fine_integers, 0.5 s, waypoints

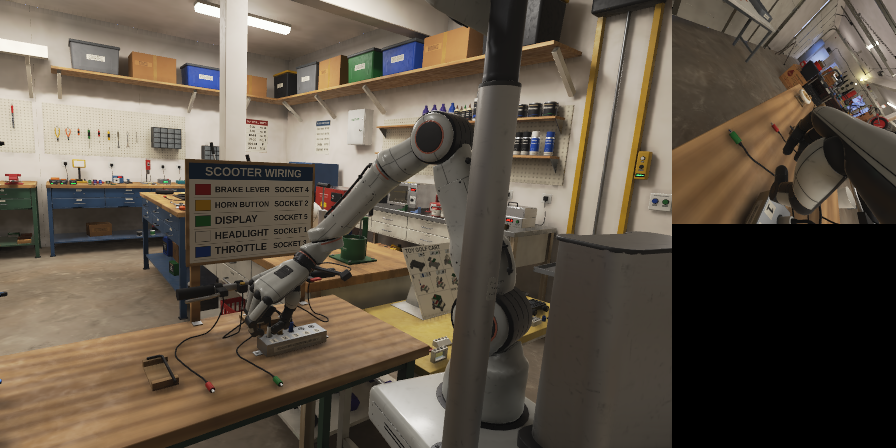R 443 343 82, 14 22 -97, -44 89 13, 11, tips 25 44 154, 25 90 157, 9 61 105, -14 57 94, -30 56 84. Camera -478 556 522, 91 -38 -16, -38 -92 5
44311,34345,8190,-6423,28722,2680,1050,2455,4370,15449,2479,8964,15688,895,6136,10494,-1378,5675,9387,-3004,5550,8417

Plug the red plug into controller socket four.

40461,47233,5152,-4157,34113,-164,1078,2460,4377,15449,2475,8937,15676,884,6153,10524,-1382,5632,9306,-2992,5558,8351
